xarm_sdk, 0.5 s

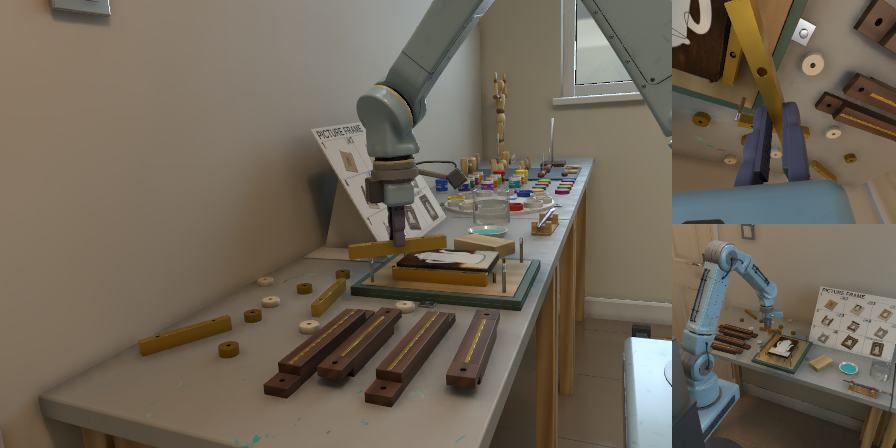R 493 -92 103, 0 1 -100, -58 81 1, 10. Base. Camera 203 691 304, 44 -87 -20, -90 -43 -7
arm.set_servo_cartesian([492.9, -92.1, 102.8, 179.5, 0.0, -144.4])
arm.set_gripper_position(124)
base.move(0.0, 0.0, 0.0)

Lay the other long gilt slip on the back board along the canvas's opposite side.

arm.set_servo_cartesian([451.5, -216.4, 102.9, 180.0, -0.2, -169.0])
arm.set_gripper_position(0)
base.move(0.0, -0.2, 0.0)
